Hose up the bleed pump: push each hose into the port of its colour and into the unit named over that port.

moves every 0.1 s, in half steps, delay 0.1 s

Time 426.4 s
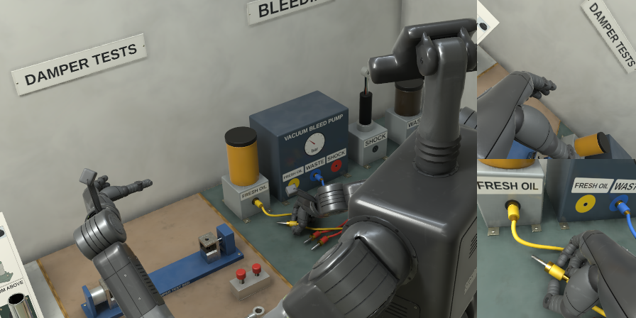C533 R513783590455589501502500600011t517528606i517566608m507544574r490540566l478539560e610721555 L423686517549517585587479454096t515512623i521394624m504394625r487393622l472396602e464719416

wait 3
Rt500505500i500496501
hold
Ri500496501
Ri501495500
Rt501505497i502492496m500500499r500500499l501500499
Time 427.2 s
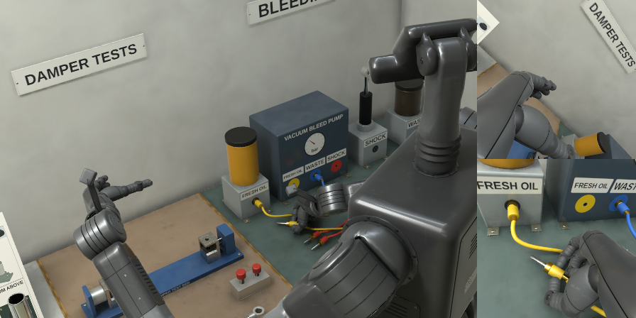C533 R513783590455590501502500600005t517532607i518561608m507544574r490540566l478539560e610721555 L423686517549517585587479454096t515512623i521394624m504394625r487393622l472396602e464719416

Rt502515492i503485491m500500497r500500497l501500497
Rt503523486i504479485
Ri504480487m500500497r500500497l501500497
Rt503521488m500500497r500500497l501500497
Ri504479486m500500497r500500497
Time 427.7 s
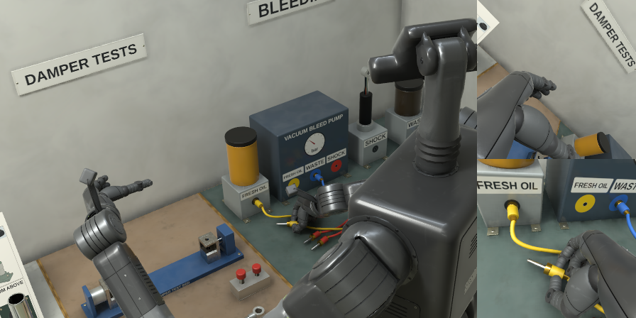C533 R513783590455590501502500600001t517535605i518559608m507544570r490540562l479539556e610721555 L423686517549517585587479454096t515512623i521394624m504394625r487393622l472396602e464719416

Rm500500497r500500497l500500498
Rm500500497r500500497l500500498
hold
Rt503521487m500500497r500501498l500501498
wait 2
R498500500i505478485m500501498r499501499l500501499
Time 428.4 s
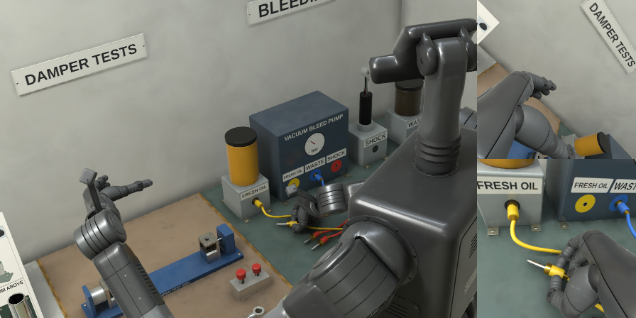C533 R513783590455590501502500600001t517535605i519559608m507544565r491541558l479540552e610721555 L423686517549517585587479454096t515512623i521394624m504394625r487393622l472396602e464719416

hold
R500498498
Rr500501499l500501500
hold
hold
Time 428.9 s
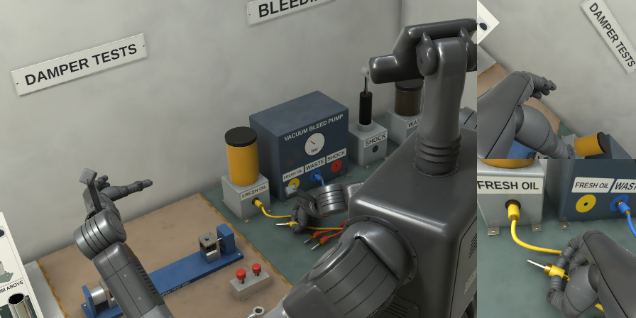C533 R512783590455590501502500600002t517535605i518559608m507545563r490542556l478542551e610721555 L423686517549517585587479454096t515512623i521394624m504394625r487393622l472396602e464719416

R504496498
R511492495
R527480489
R542466483500502500500
R546448483500508500500e543470511
R542438487500516498500e531472512
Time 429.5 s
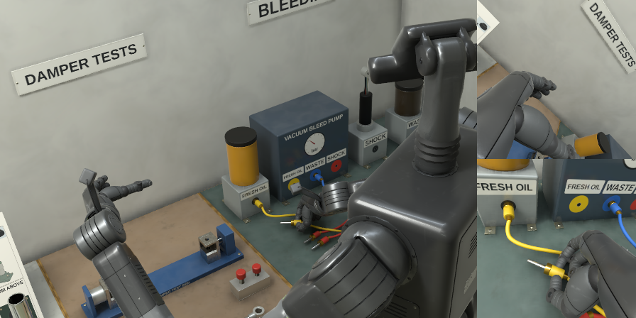C533 R518778588456590502503500600002t517535605i518559608m507545563r490542556l478542551e617717556 L423686517549517585587479454096t515512623i521394624m504394625r487393622l472396602e464719416

R532442500500528498500e509488507
R525456509500540496500e488508499
R520474520498548496500
R517486528498550496500
R516496532498550496500
